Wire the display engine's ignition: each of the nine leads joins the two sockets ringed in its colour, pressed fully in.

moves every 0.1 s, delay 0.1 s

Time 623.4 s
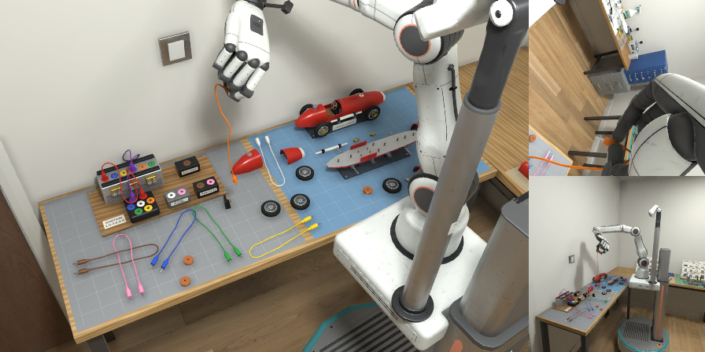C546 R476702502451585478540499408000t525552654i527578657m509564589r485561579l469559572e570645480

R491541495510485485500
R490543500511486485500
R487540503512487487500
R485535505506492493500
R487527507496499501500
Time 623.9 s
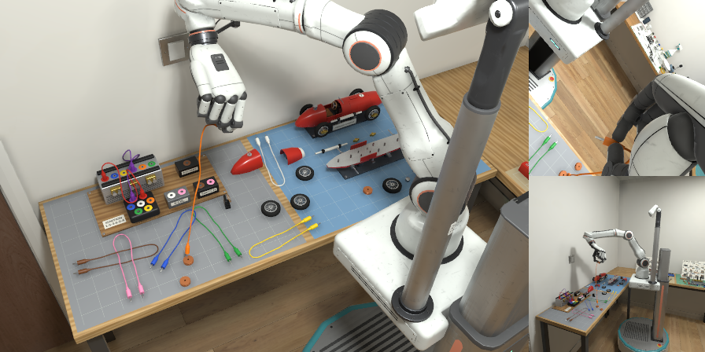C546 R468727502479596484562501422000t525553654i526578657m509564589r485561579l469559572e549656485

R492519510486505508500
R494515510480510512500
R494513509478514513500
R494514508477515514500
R493513507479516514500
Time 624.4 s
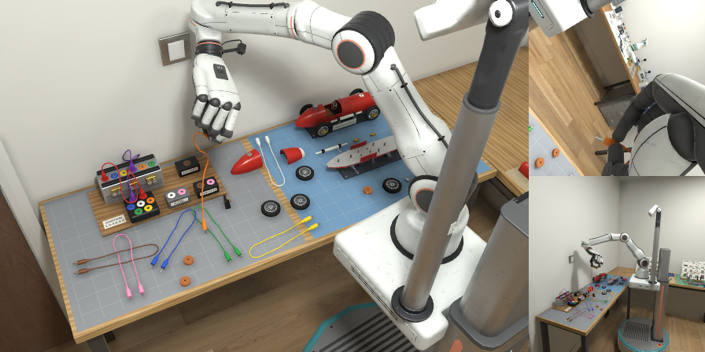C546 R463735506454578458547481414000t525553654i526578657m509564589r485561579l469559572e549661496

R493513507480517513500
R493513507480518513500
R493514506480519513500
R492514505482521512500
R491514504484522510500
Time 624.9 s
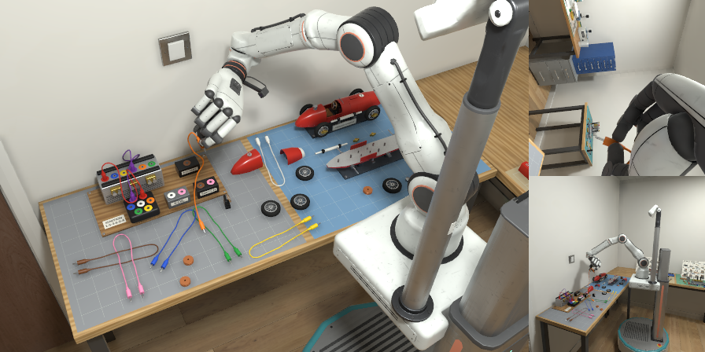C546 R456741508426551455525459412000t525553654i526578657m509564589r485561579l469559572e553664504

R490513504485523510500
R488513503487524509500
R486513502490526508500
R484513502493527507500
R482513502497528505500
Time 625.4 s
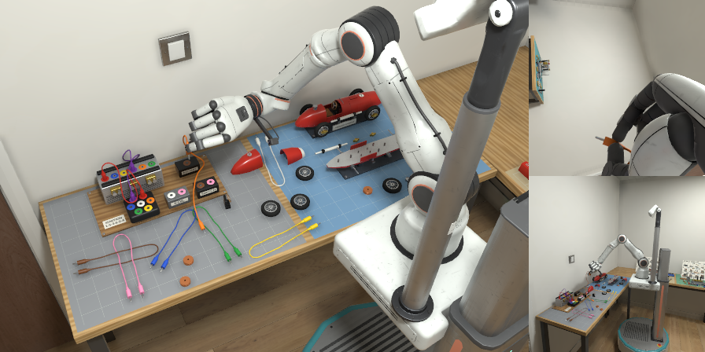C546 R446749513405529491489440421000t525553654i526578657m509564589r485561579l469559572e553664504

R480514503500529503500
R478515503504529502500
R475516503508528500500
R473517503510527497500
R472518503512527495500
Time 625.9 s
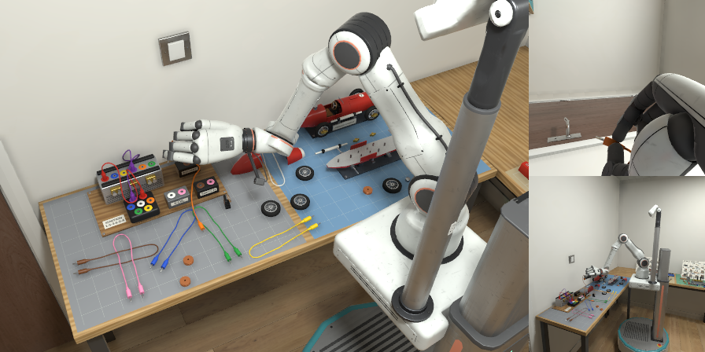C546 R433757518412526539453446430000t525553654i526578657m509564589r485561579l469559572e545662493

R472518504513526493500
R472519504513525491500
R471522505511524489500
R470525504510525488500
R475528502506524486500
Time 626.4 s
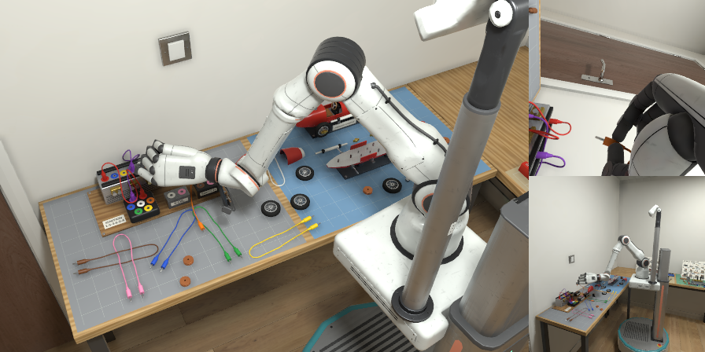C546 R419770524446525580417472453000t525553654i526578657m509564589r485561579l469559572e531669477

R481532499502523484500
R489529497499519485500
R493525496496514487500
R497512496496508493500
R499501497
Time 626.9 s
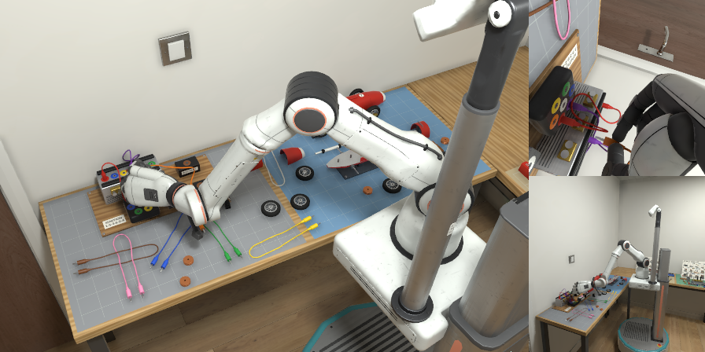C546 R415786525482536592402494482000t525553654i526578657m509564589r485561579l469559572e522678467

Rt501509496i501492496
Rt501506497i501495498m500500499
Rt500504497i500496498
hold
Rt501504498
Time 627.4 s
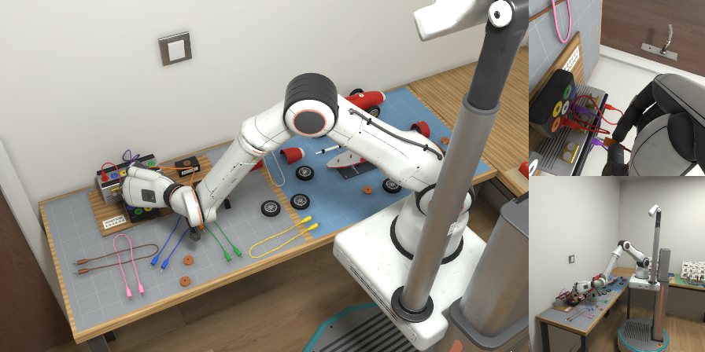C546 R414786524481536591402494482000t524552654i526578657m509564588r485561579l469559572e522678467

Ri501496498m500500501
R502498500
hold
hold
hold
R501505499501500499500
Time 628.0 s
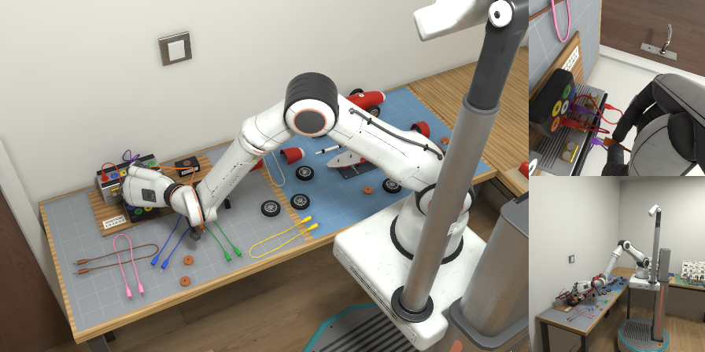C546 R415786525481536591402494482000t525552654i526578657m509564589r485561579l469559572e522678467

R501513499
R500523499500500499500
R500528499500500499500
R502525499
R502516499t500505498
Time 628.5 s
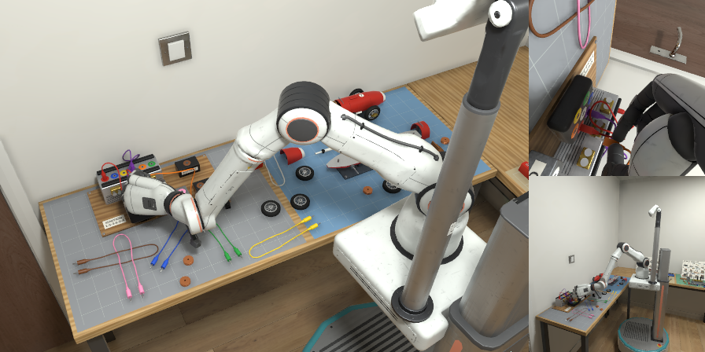C546 R414797524483536592402497483000t525552654i526578657m509564589r485561579l469559572e517686467

R501509500t501506497i501495497
R501506500t500505498i500496498
R501505500
R501503500
R501501500
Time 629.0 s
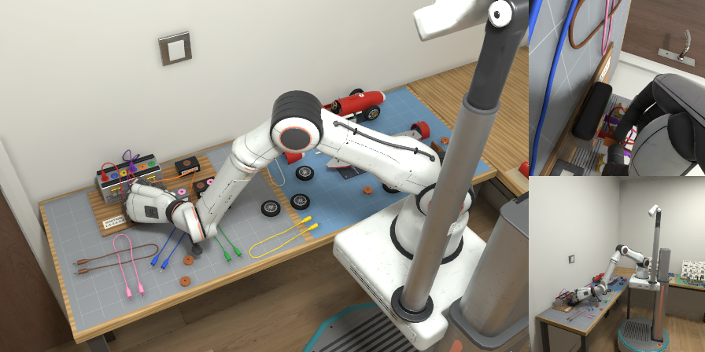C546 R414802524482536592402496482000t524552654i526578657m509564589r485561579l469559572e516689468

hold
Rt502506497i501494497
Rt502507497i501493497
Rt502510496i502491495r500500501l500500501
R502501499t503516492i503485491m500500502r500499502l501500502
R502502499t504524487i505478486m500500501r500499501
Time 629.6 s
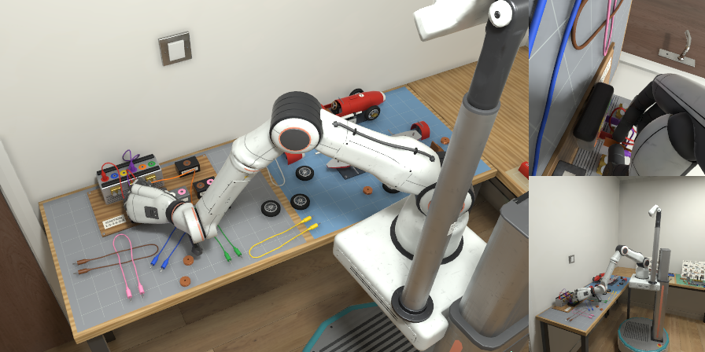C546 R414802524482536592402496482000t524552654i526577657m509564589r485561580l468559572e516689468

Rt505524486i505478485l501500500
R502502500t505525486i505477485m500500499r500501499
hold
R502503499r500501499
hold
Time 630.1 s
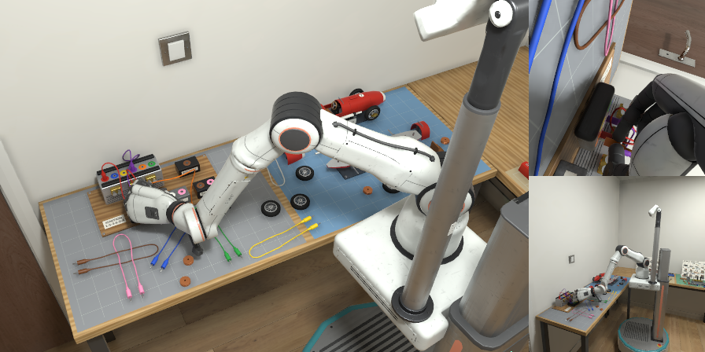C546 R415802524482536592402496482000t524553654i526577657m509564590r486561580l469559573e515690468

hold
hold
R502503500
hold
hold
hold
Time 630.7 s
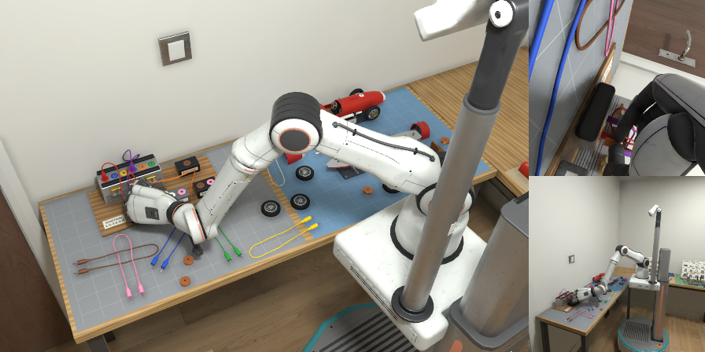C546 R415803524482536592402496482000t524553654i526577657m509564590r486561580l469559573e515690468

hold
R502502499500500501500
R502504499500500502500
R502506499500500502500
R503507499499500502500
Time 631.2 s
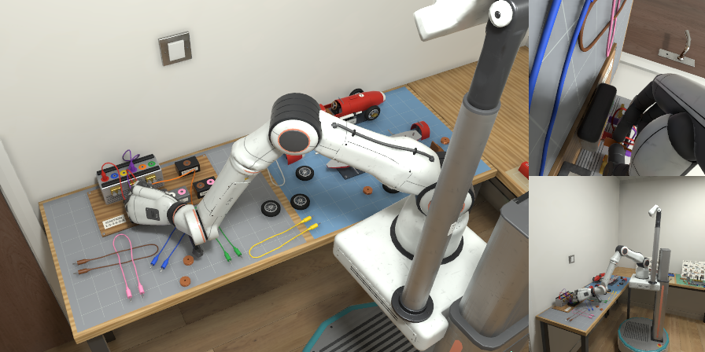C546 R415803524481536592402494482000t524553654i526577657m509564590r486561580l469559573e515691468

R503509499499500502500
R503511499499500502500
R503512499
R503512499
R503509499500500501500
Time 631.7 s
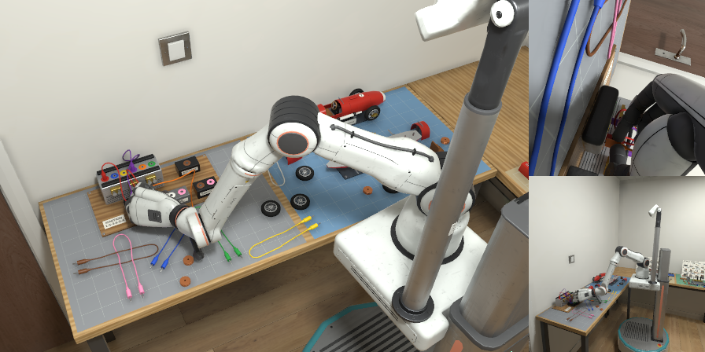C546 R415805524480536591402491482000t522553654i526577657m509564590r486561580l469559573e514693468

R503510499
hold
hold
hold
R502504500t504513494i503487493
R501500500t501500500i500499500
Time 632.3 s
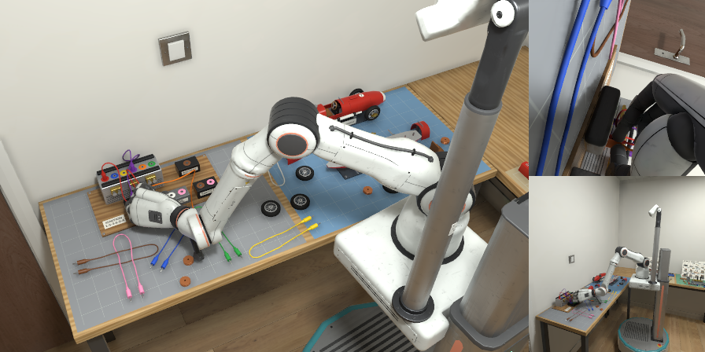C546 R415805524479536591402490482000t521553654i526578657m509564590r486561580l469559573e514693468

R501499500t500499500i500501500
Rt499498500i499502500
Rt500498500i499503500
Rt500497500i499503500
R501498500t502492500i499510500m500499506r500497504l501498503
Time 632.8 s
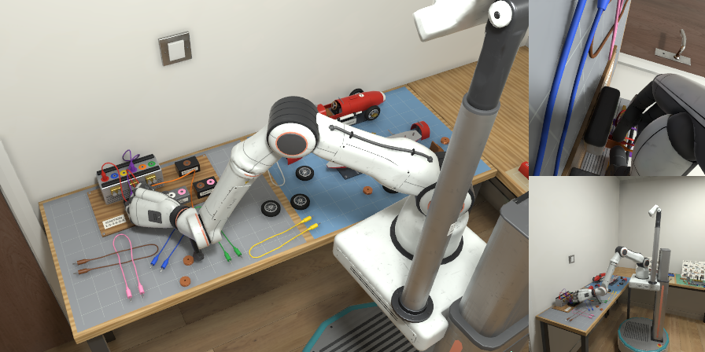C546 R415805524480536591402490482000t521550655i526580657m509564590r486561580l469559573e514693468

Rt502493500m500498510r500498504l501496505
Rt502497500i499506499m500498511r500497509l501497508
Rt502500500m499500508r500499506l501499505
Rm499500506r500499503l501500503
Rr500500503l501500502
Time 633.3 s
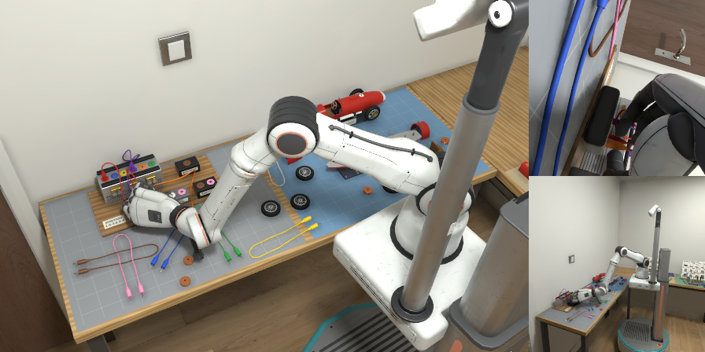C546 R415805524480536591402490482010t524544655i525589657m509562602r486558589l470556580e514692468

Rm500500503r500500503l500500503
hold
Rr500500503l500500502
R502499500r500499502l501500502
Rr500499502
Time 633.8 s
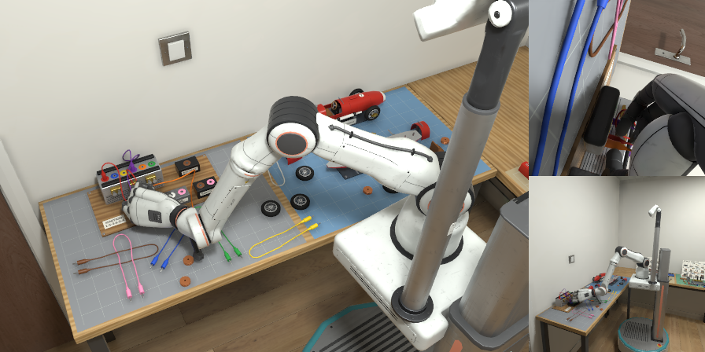C546 R415805524480536591402490482010t524544655i525589657m509561605r486557593l470555584e514692468

hold
hold
R501490497
R502482492
R505477480499498502500
R510480472497495504500
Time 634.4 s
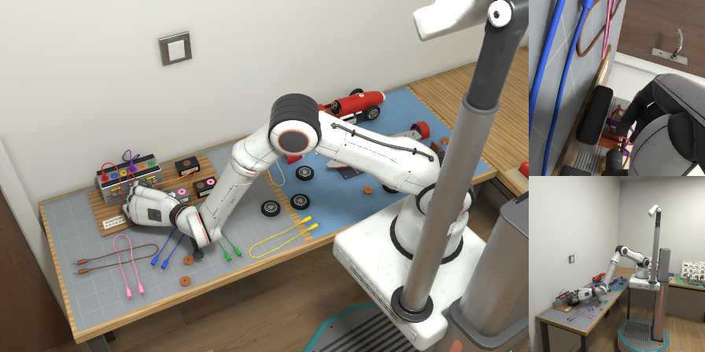C546 R416799520478536590403489480010t524544655i525589657m509561605r486557594l470555585e517687466

R512483478492489508500
R514488489487485512500
R516491496483483512500
R517493497480483511500
R518494498478485509500
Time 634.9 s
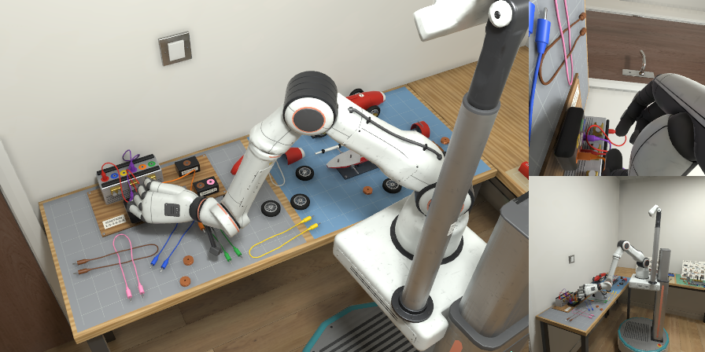C546 R420794511451547573413467463010t524544655i525589657m509561605r486557594l470555585e525675474

R518495499477485507500
R517495499476485505500
R518497500475486504500
R517497501475486503500
R517498501476485501500
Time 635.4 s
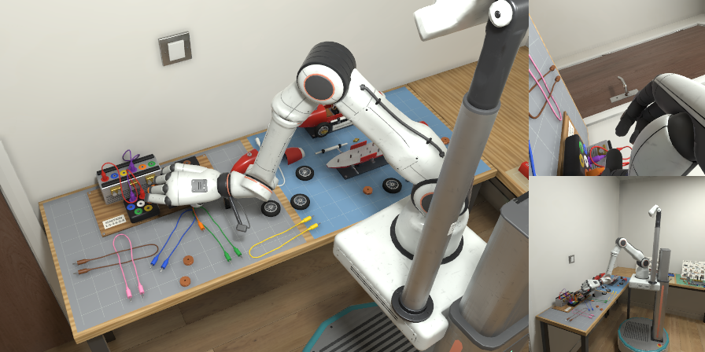C546 R429792508429565527430440462010t524544655i525589657m509561605r486557594l470555585e533673490

R517498501476483499500
R517499501478482497500
R516499502480481494500
R514499502482480492500
R514500502486478489500
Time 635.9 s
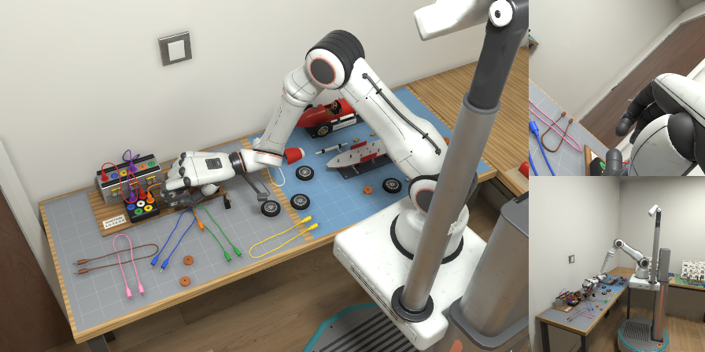C546 R437792506433572481437431465010t524544655i525589657m509561605r486557594l470555585e537678506

R513500501490478487500
R511499501494478485500
R510499499498478483500
R508499499503480481500
R506499498506482481500
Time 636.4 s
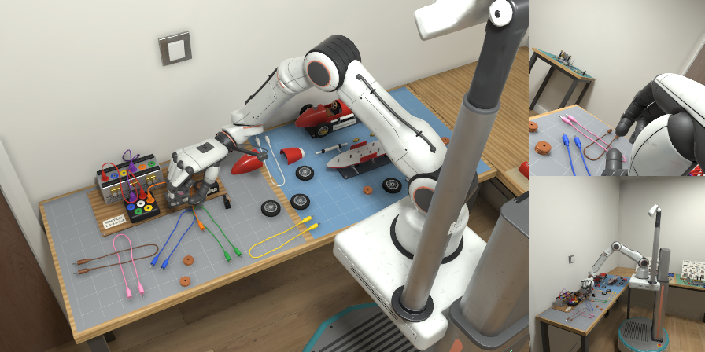C546 R445793504470582451437445446010t524544655i525589657m509561605r486557594l470555585e535686510

R505499496509484480500
R504500496511485480500
R503500495513487480500
R502501495515489481500
R501500495514492485500
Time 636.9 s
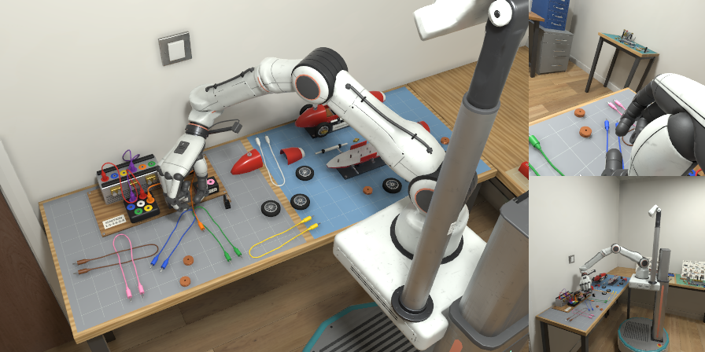C546 R449795503517593467441482421010t524544655i525589657m509561605r486557594l470555585e527691503

R501500497510495489500
R500499499506498495500
R501499499502499499500
hold
hold
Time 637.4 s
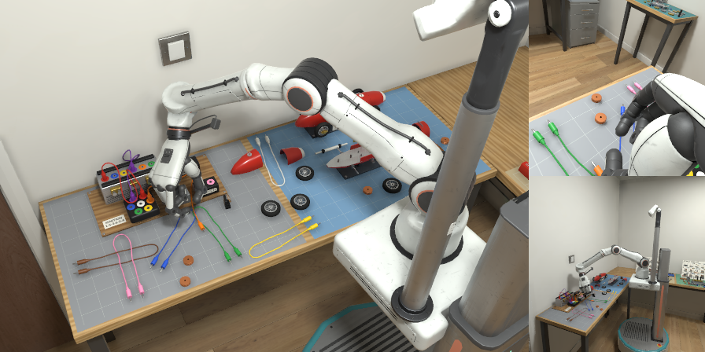C546 R450795503532593480445501416010t524544655i525589657m509561605r486557594l470555585e525692500

hold
hold
R502503502500504500500
R504508504500508500500
R505512504500512501500
R505514504500515501500
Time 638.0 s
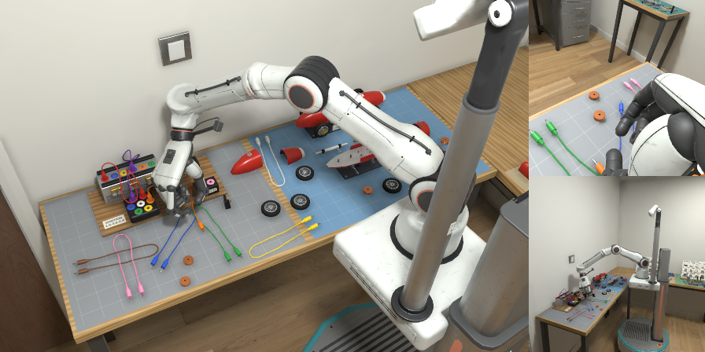C546 R450799504529593476436500423010t524544655i525589657m509561605r486557594l470555585e526690501

R505515504500517501500
R505517504500518500500
R504521503501517500500
R504525503501516501500
R504524502501511501500
